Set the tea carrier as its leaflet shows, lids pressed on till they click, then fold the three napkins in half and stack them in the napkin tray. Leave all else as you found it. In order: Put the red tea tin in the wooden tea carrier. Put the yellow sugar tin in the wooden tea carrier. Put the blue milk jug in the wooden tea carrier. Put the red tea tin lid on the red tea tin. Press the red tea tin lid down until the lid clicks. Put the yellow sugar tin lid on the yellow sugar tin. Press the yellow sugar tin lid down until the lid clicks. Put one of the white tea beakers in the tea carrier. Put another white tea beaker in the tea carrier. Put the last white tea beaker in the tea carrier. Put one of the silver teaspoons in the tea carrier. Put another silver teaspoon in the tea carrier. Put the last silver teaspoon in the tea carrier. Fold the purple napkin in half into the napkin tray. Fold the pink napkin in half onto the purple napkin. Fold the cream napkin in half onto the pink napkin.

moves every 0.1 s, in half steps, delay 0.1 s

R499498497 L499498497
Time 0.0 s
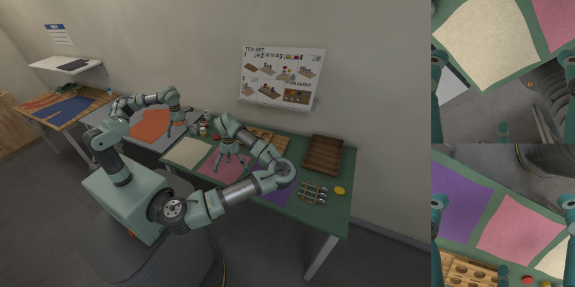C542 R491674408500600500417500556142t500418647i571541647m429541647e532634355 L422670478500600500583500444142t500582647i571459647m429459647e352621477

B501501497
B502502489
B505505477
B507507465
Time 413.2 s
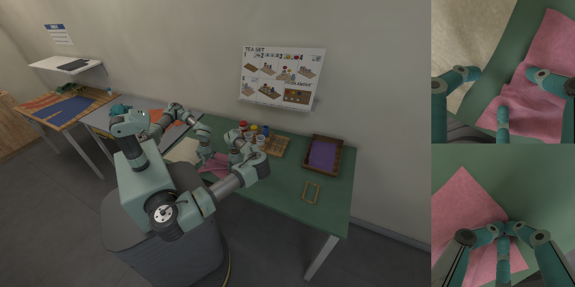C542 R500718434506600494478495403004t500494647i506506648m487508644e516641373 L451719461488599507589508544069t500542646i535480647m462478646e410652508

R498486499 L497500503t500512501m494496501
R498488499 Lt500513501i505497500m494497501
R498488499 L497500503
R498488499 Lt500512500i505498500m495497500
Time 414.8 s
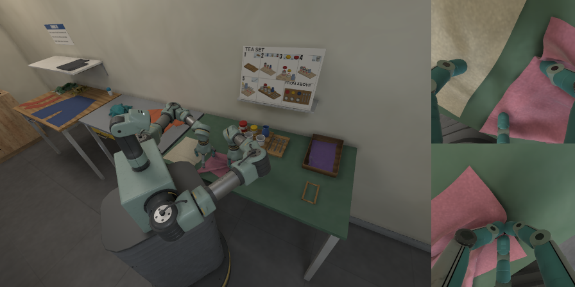C542 R500712435506600493478495403004t500494647i506506648m487508644e515637373 L449719463488599507589508544103t500560646i551470647m448471646e407652508

L496500499
hold
Lt500500501m499498500
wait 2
L496498499
L498492499t500498500i499501500m501501500
L498488499t500495500i494503501m506504501
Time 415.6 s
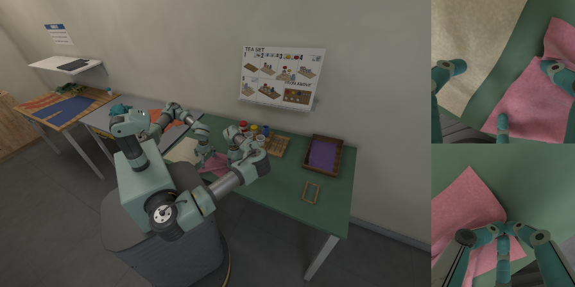C542 R500712434506600493478495403004t500494647i506506648m487508644e515637373 L449719463488599507589507544105t500561647i551470647m447469647e407652508

L499482497t500493499i492505500m508505500
L500482496t500494500i493504500m507505500
L504482495t500495500i494503500m506504500
Lt500495500i495503500m505503500
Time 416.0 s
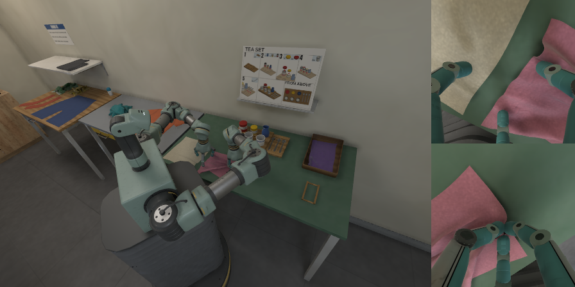C542 R500712435506600493478495403004t500494647i506506648m487508644e515637373 L449717463487599507589508545090t500554647i545474647m454473647e407651508

L505492498
L505496498t500501500i502499500m499499500
L505498498t500499500i501499500m500499500
L505498498498500499500m500499500
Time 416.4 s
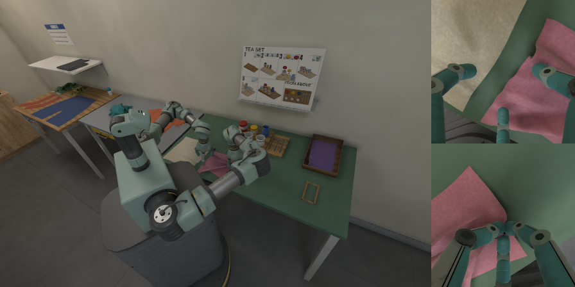C542 R500712435506600493478495403004t500494647i506506648m487508644e515637373 L450715463487599507589508544081t500550647i541476647m458476647e408650508

L503500497499498497500t500496500i498501500m503502500
L503500497i496503500m504503500
L503500497t500495500i493504499m507504499
L505498498t500499500i499500500m500501500
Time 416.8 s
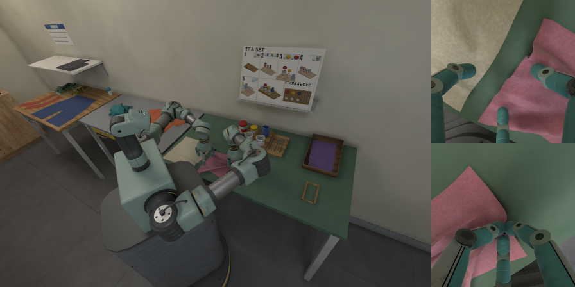C542 R500712435506600493478495403004t500494647i506506648m487508644e515637373 L451716463488599506589508545078t500547647i540477647m460477647e408650508

L505500498t500495499i496503499m505503499
L503500499499498497500t500497500i498501500m502501500
L503500499i497502500m503502500
L503500499499498497500t500495499i493504499m507504499
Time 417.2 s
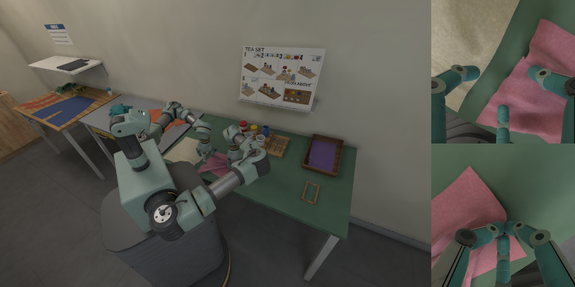C542 R500712435506600493478495403004t500494647i506506648m487508644e515637373 L452716463488599506589508545068t500543646i536479646m464479646e409651508

L503500497499498497500t500495500i496502500m504502500
L503500497i497502500m503502500
L505500498499498497500t500496501i497502501m503502501
L505500498499498497500t500496500
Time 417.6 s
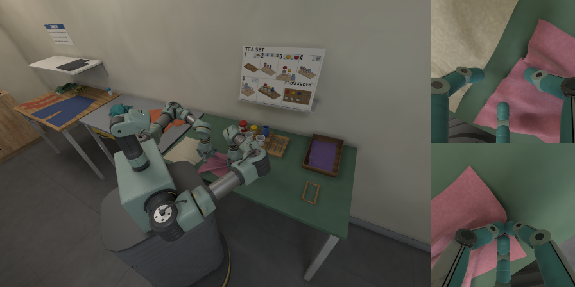C542 R500712435506600493478495403004t500494647i506506648m487508644e515637373 L452717463490599505588507546057t500538646i531482646m469482646e408651508

L503502497497498497500t500498500i500500501m500500501
L501502496t500496499i495503499m505503499
L501504498t500498500i499501500m501500500
L501504498t500497500i495503499m505503499
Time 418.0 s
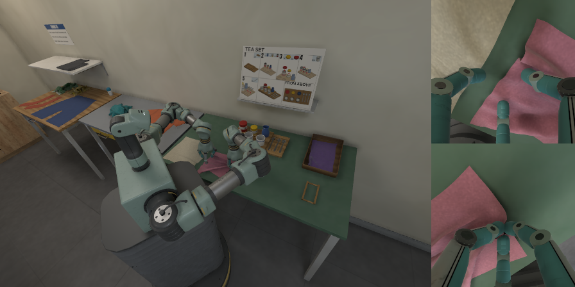C542 R500712435506600493478495403004t500494647i506506648m487508644e515637373 L453717463491600504588506547051t500534646i529483647m471484647e407652508

L499506497t500500501i501499500m499499500
L499506497
L499506497
hold
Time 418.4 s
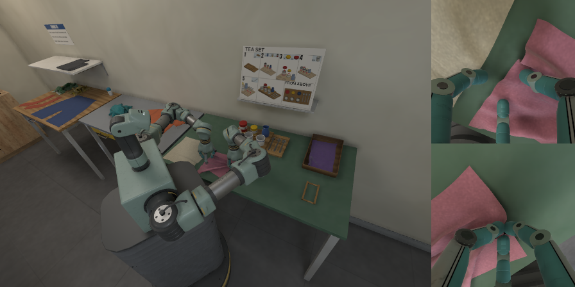C542 R500712435506600493478495403004t500494647i506506648m487508644e515637373 L453719463491600503588506547048t500533647i527484646m473484646e407653508

L499502497
L499502497
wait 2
Lt500495500i496503500m504502500
hold
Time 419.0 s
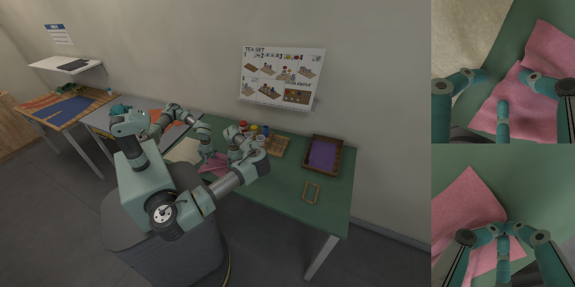C542 R500712434506600493478495403004t500494647i506506648m487508644e515637373 L453719463492600504588505547048t500532647i528484647m472484646e407653508

Lt500495500i496503500m504502500
Lt500499500i496502500m504503500
Li496502500m504503500
Li496502500m504503500
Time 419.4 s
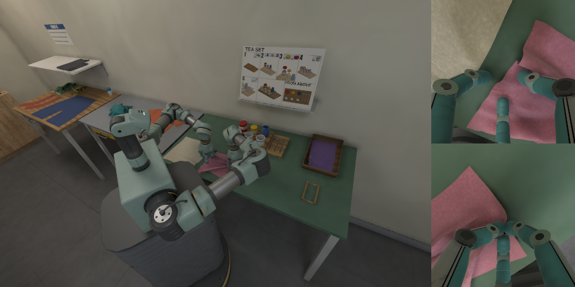C542 R500712435506600493478495403004t500494647i506506648m487508644e515637373 L454719464493600504588505547039t500530647i523487647m477487646e407653508

Li496502500m504502500
Li496502500m504502500
Li496502500m504502500
Li496502500m504502500
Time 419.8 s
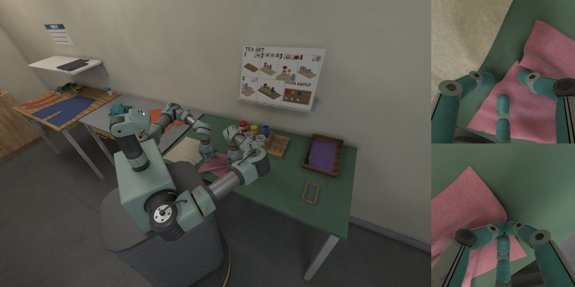C542 R500712435506600493478495403004t500494647i506506648m487508644e515637373 L454719464492600504588505547033t500531647i518489647m482489647e407653508

Li496503500m504502500
Li496503500m504502500
Li495503500m504503500
Li495502500m504503500
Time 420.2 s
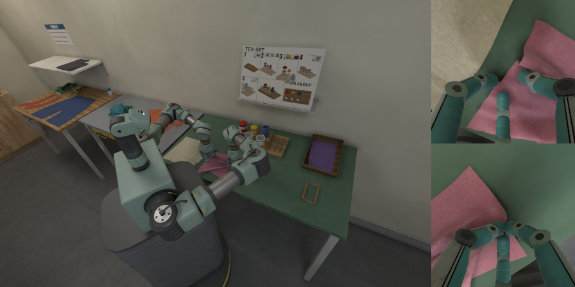C542 R500712435506600493478495403004t500494647i506506648m487508644e515637373 L454719464492600504588505547026t500531647i514492647m486492647e407653508

Li495502500m504503500
Li495503500m505502500
Li495503500m505502500
Li495503500m505503500
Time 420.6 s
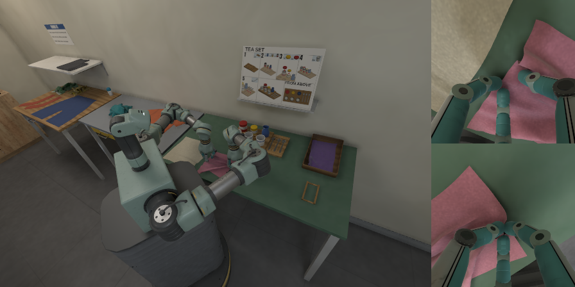C542 R500712435506600493478495403004t500494647i506506648m487508644e515637373 L454719464492600504588505547018t500531647i508495647m491495647e407653508

Li495503500m505503500
Li494503499m506503499
Li494503499m507503499
Lt500496499i494502497m505502497
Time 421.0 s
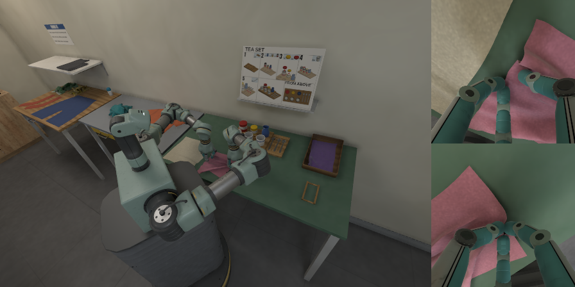C542 R500712434506600493478495403004t500494647i506506648m487508644e515637373 L454719463492600504588505547013t500531647i506498648m493497648e407653508

Lt500492498i489505494m510505494
Lt500492498i488505493m510505494
hold
L501500498m511504495
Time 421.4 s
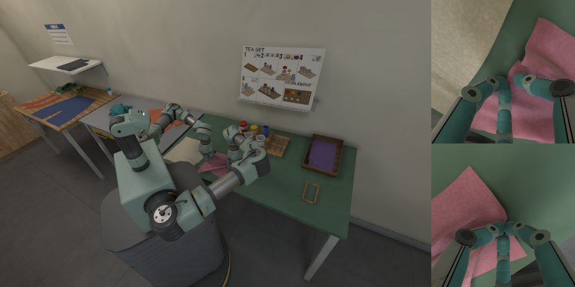C542 R500712434506600493478495403004t500494647i506506648m487508644e515637373 L453719463492600503588506547007t500523645i505501648m494499647e407653508

Li488503494
L503502499t500499500m512504495
Lt500498502i495499499m506500499
L503502499
Lt500497501i494499498m503499499
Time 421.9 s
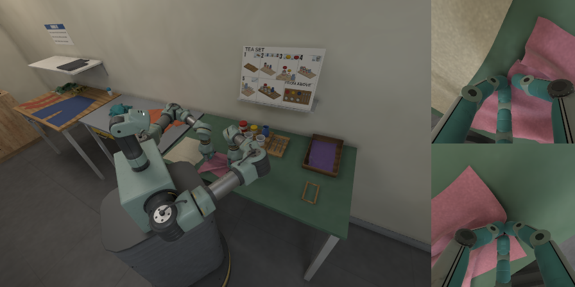C542 R500712434506600494478495403004t500494647i506506648m487508644e515637373 L453719463491600503588506547006t500521646i506501648m495499648e407653508

Lt500495500
L501504498t500494500
Lt500495500
Lt500495500m503501499
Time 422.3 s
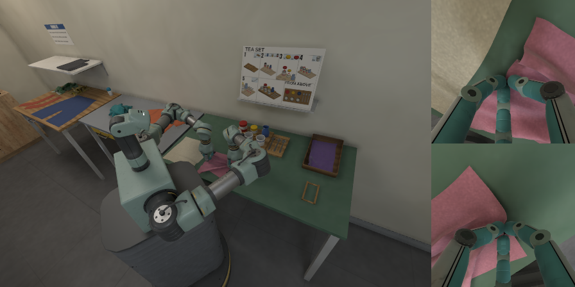C542 R500712435506600493478495403004t500494647i506506648m487508644e515637373 L454719463492600503588506547002t500515647i507500649m495498648e407653508

Lt500495500
L501504496t500494500
Lt500494500
L501504496t500493499
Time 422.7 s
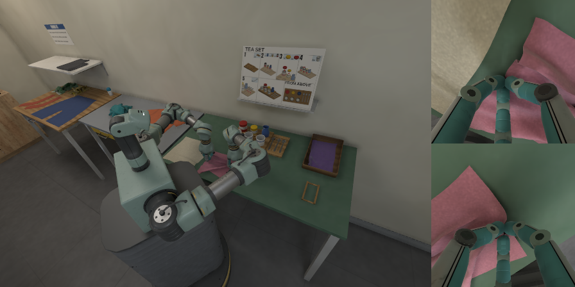C542 R500712435506600493478495403004t500494647i506506648m487508644e515637373 L454719463492600504588506547000t500510648i507499649m495497648e408653508

Lt500496498i490503496m506504497
Lt500493496i486506493m511507494
Lt500493496i486506492m511507494
L500504496
hold
L501504496
hold
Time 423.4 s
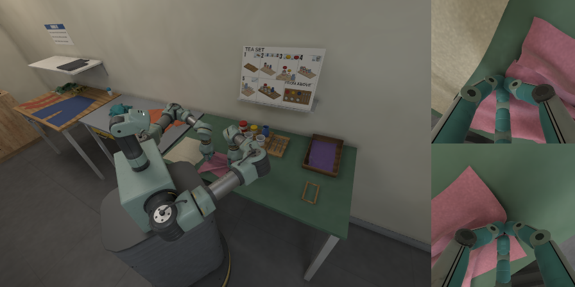C542 R500712434506600493478495403004t500494647i506506648m487508644e515637373 L454719463491600504588506547000t500508647i507499649m496497648e408653508

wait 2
L500500496t500491495i483507490m512508492
L500494496
L500488496t500495497i488504493m508505494
L500484496t500497499i494500496m502502497
L496486499t500508499i507493497m490495498
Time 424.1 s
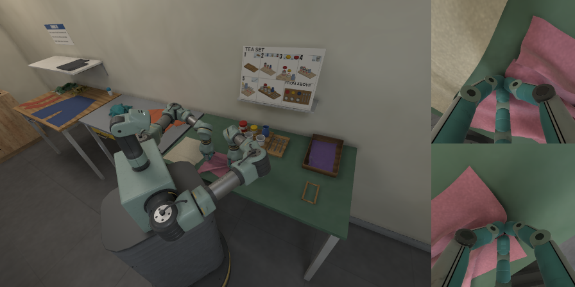C542 R500712435506600493478495403004t500494647i506506648m487508644e515637373 L455718463491600504588506547000t500509647i507499649m496497648e409653508

L493490502t500500499i501497498m497499499
L493494502501500498500t500508500i507494499m491495500
L496496500t500503500i504497500m496497500
L498496499499500497500t500510500i509494500m491495500
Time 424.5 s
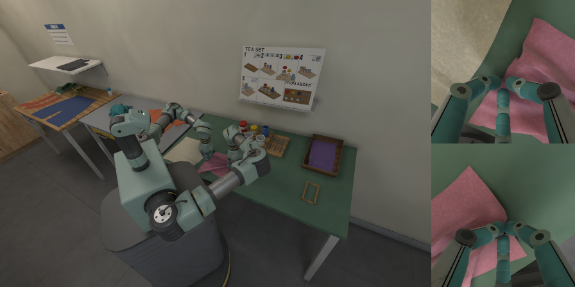C542 R500712434506600493478495403004t500494647i506506648m487508644e515637373 L454717463492600504588505547011t500514646i511494647m489494647e408652508

L498498499t500503500i503498500m497498500
L498498499499500497500t500508500i507496500m492496500
Lt500504500i504498500m496498500
Lt500507500i507496500m493496500
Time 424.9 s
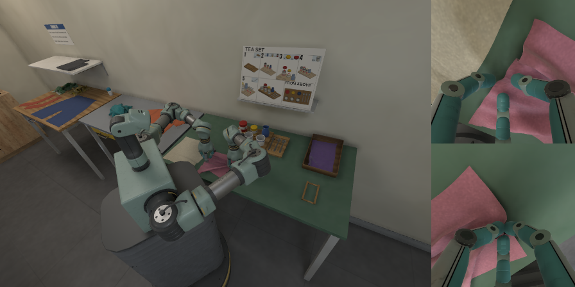C542 R500712435506600493478495403004t500494647i506506648m487508644e515637373 L454717463493600503588505547026t500522646i518490647m482490647e406652508

L496498499499500497500t500503500i504498500m497498500
Lt500506500i505497500m494497500
Lt500504500m496498500
L499500497t500506500i505497500m495497500
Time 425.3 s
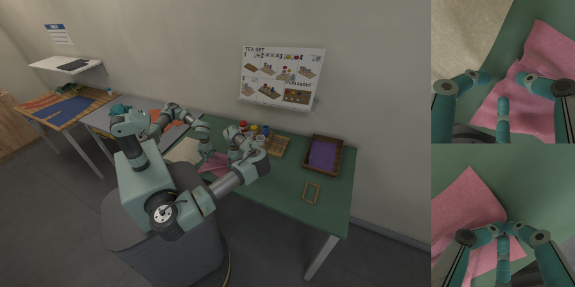C542 R500712435506600493478495403004t500494647i506506648m487508644e515637373 L453717463494600502588504547039t500528646i524486647m476486647e405652509

L499500497499500497500
L500502500
L498504499
L499506497
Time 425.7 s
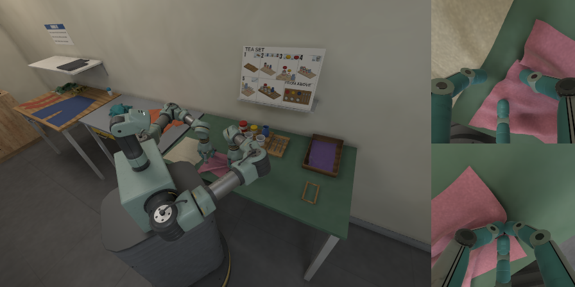C542 R500712435506600493478495403004t500494647i506506648m487508644e515637373 L453718464495600502588503547048t500533646i528484647m472484647e404653509

L499508497
L501508498
L501506498
L499504497
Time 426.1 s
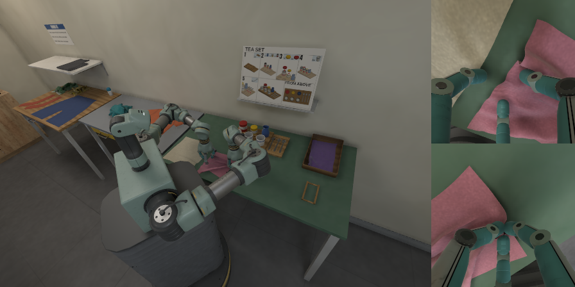C542 R500712435506600493478495403004t500494647i506506648m487508644e515637373 L453719464496600502588503547048t500532646i528484647m472484647e404654509

Lm499500500
L499504497
Lt500501501
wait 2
Lt500496501i496503500m503503501
Lm503503500
Lt500495500i496503500m504503500
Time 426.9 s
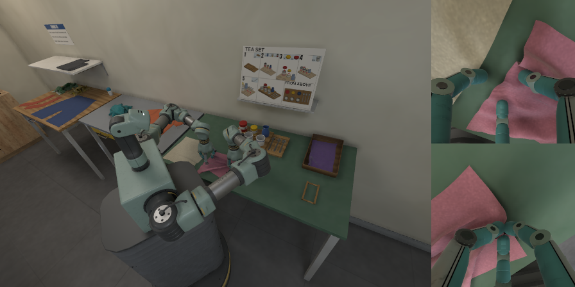C542 R500712434506600493478495403004t500494647i506506648m487508644e515637373 L454719464497600502588502547046t500531647i526485647m473483647e404654509

Lt500499500i495502500m504504500
Li495502500m504503500
Li495502500m504503500
Li495503500m505503500
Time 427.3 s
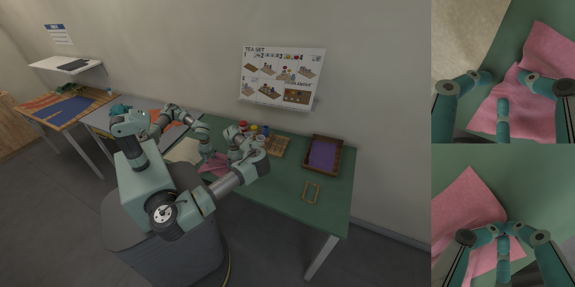C542 R500712434506600493478495403004t500494647i506506648m487508644e515637373 L454719464497600502588502547039t500530647i521488647m475486647e404654509

L497506497i496503500m501501500
Li495503500
Li495503500
Li495503500
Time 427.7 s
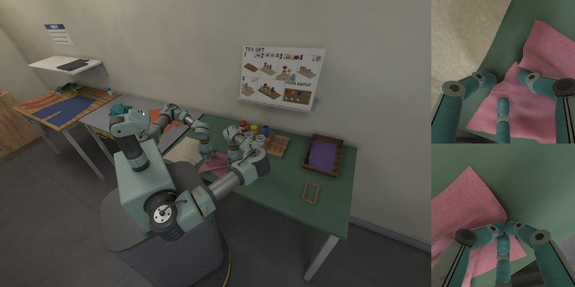C542 R500712434506600493478495403004t500494647i506506648m487508644e515637373 L454719464497600502588502547035t500530647i516491647m475486647e404654509

Li495503500
Li495503500
Li495503500
Li495503500
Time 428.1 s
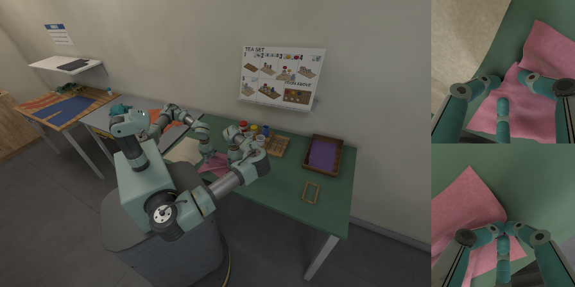C542 R500712434506600493478495403004t500494647i506506648m487508644e515637373 L454719464497600502588502547031t500530647i510494647m475486647e404654509

Li495503500
Li494503500
Li494503499
Lt500497499i497502498m503502499
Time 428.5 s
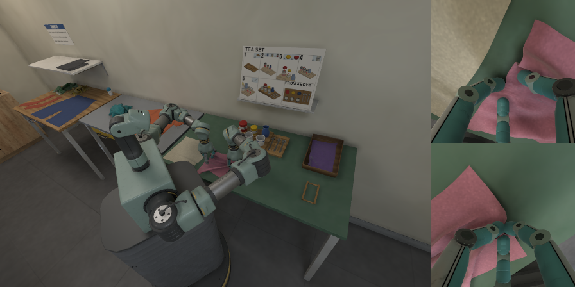C542 R500712434506600493478495403004t500494647i506506648m487508644e515637373 L454719464497600502588502547026t500530647i504498648m475486647e404654509

Lt500493498i494504495m508505497
Lt500490497i492505494m512507496
Li493504495m510506496
hold
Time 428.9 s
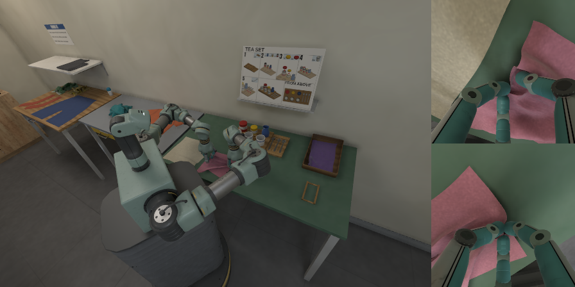C542 R500712435506600493478495403004t500494647i506506648m487508644e515637373 L454720464497600502588502547016t500525645i497502643m484491644e404654509

Lt500495499
L496502494i498501499m502501500
Lt500496499
Li497501500
L498502495t500496499m502502499
Li497501499
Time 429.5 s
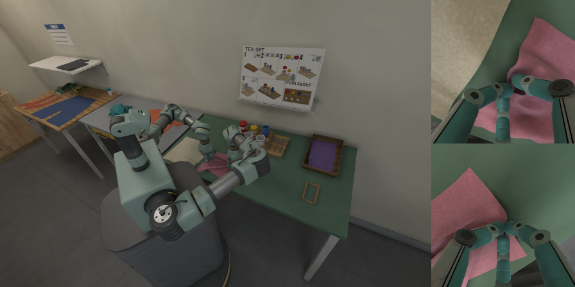C542 R500712435506600493478495403004t500494647i506506648m487508644e515637373 L454720464497600502588502547013t500521645i495503641m487492643e404654509

Lt500496499m503502499
L498500493i497501499
hold
Lt500497500m503502499
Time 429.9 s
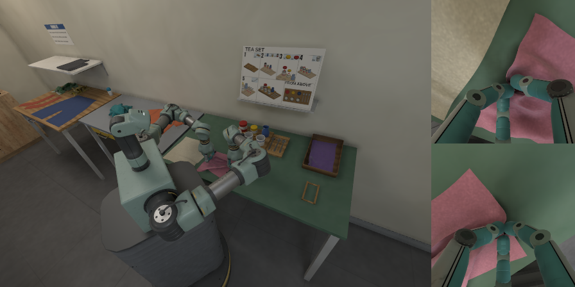C542 R500712435506600493478495403004t500494647i506506648m487508644e515637373 L454720463496600502588502547012t500519644i493504642m487492644e404654509

L500500496t500497500
Li497501498
L500502496t500497499m504503498
Lt500497499
L500502496
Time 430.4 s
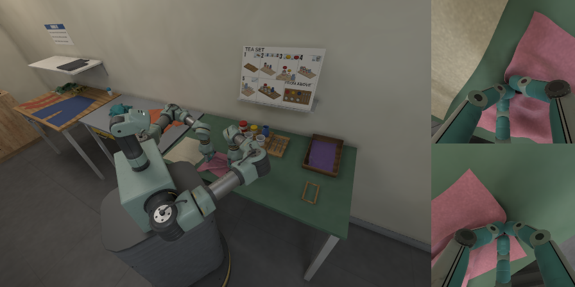C542 R500712435506600493478495403004t500494647i506506648m487508644e515637373 L454720463496600502588502547011t500517644i492505641m488493644e405654509

hold
L500502494
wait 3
L498498495
L500496496
L500494496
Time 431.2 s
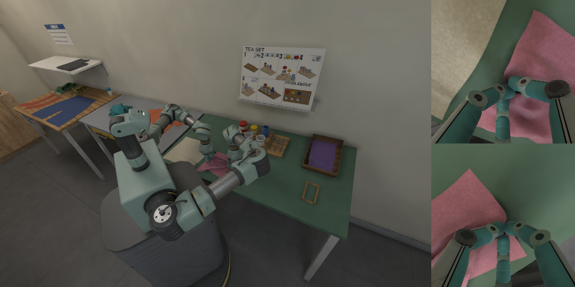C542 R500712435506600493478495403004t500494647i506506648m487508644e515637373 L455720463496600502588503547011t500517644i492505641m488493644e405654508

L499492497
L499488497
L499486497
L499484497
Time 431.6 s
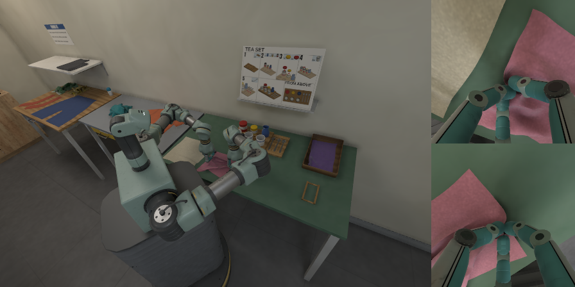C542 R500712434506600493478495403004t500494647i506506648m487508644e515637373 L455719463496600502588503547011t500516644i491506641m489493643e406654508

L499482497
L501478498
L501478496
L501478496
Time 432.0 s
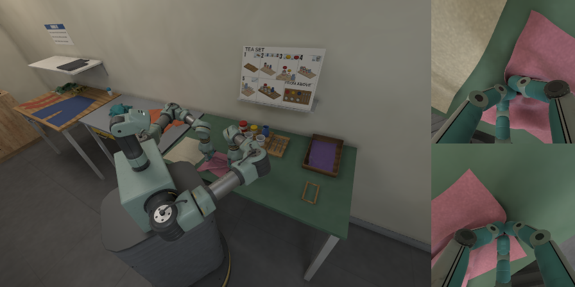C542 R500712434506600493478495403004t500494647i506506648m487508644e515637373 L455717463496600502588503547011t500516644i491506640m489493643e406653509

L500480496
L499480497
L499484497
hold
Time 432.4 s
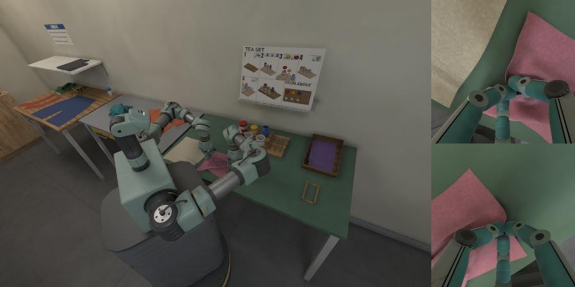C542 R500712435506600493478495403004t500494647i506506648m487508644e515637373 L455714463496600502588503547011t500516644i491506640m489493643e406651509

L499494497
hold
hold
R499492497 L499490497
R499484497 L499484497
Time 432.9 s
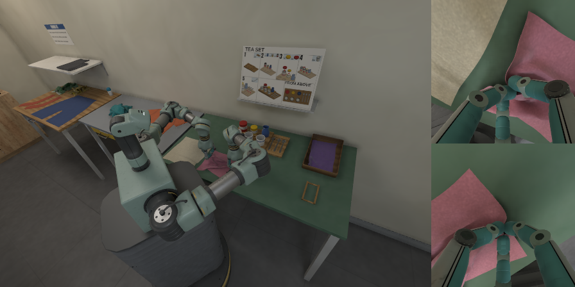C542 R500712435506600493478495403004t500494647i506506648m487508644e515637373 L455712463496600502588503547011t500516644i491506640m489493643e406650509

R499476497502500501500 L499476497
R499470497502502501500 L499472497500502500500
R500464496 L501464498
R499460497502502501500 L501460498e504470500
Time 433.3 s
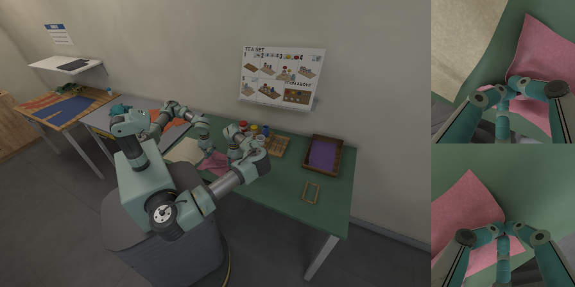C542 R500710435506600494478495403004t500494647i506506648m487508644e515635372 L455710463496600502588503547011t500516644i491506640m489493643e406649509

R499454497502502501500 L499454497500502500500e504468500
R499450497502504501500 L499452497502504501500
R500444496 L499446497
R500442496502506501500 L499442497500504500500
